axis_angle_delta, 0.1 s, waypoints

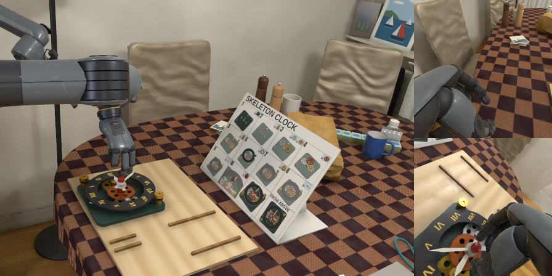R 474 -174 119, -1 14 -99, -2 -99 -14, 28, tips 17 25 124, 26 69 124, 6 69 124, -13 40 67. L 496 167 175, 18 -51 -84, -87 -48 10, 13, tips 16 -26 123, 25 -67 125, 6 -43 74, -13 -40 67. Base. Camera -12 -1092 736, 59 68 -44, 79 -61 11

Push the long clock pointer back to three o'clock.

right position: 0.2 0.3 0.2; rotation: 0.42 -0.01 0.91 13.0; gripper: 2.9; thumb: 0.0 0.0 0.0; index: 0.0 0.1 0.0; middle: 0.0 0.0 0.0; ring: 0.0 0.0 -0.1
left position: 0.0 0.0 0.0; rotation: -0.89 0.45 -0.05 0.6; gripper: 1.4; thumb: 0.0 0.0 0.0; index: -0.1 0.0 0.0; middle: 0.0 -0.1 -0.1; ring: 0.0 0.0 0.0
base: 0.0 0.0 0.0
